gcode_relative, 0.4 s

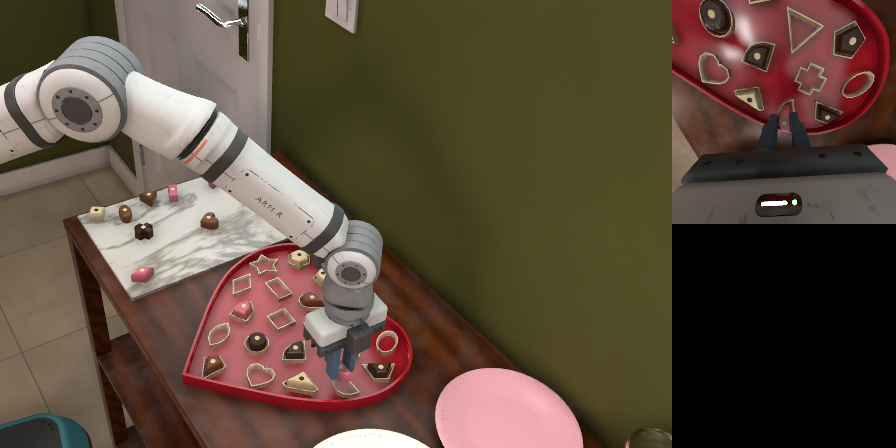R 623 -354 837, 0 0 -100, 99 12 0, 18. Base. Camera 270 -938 1657, 38 68 -63, 90 -43 8

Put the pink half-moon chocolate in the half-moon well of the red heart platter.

G91 G1 X2.0 Y-4.4 Z-2.8 A0.2 B0.1 C1.3 S15.7
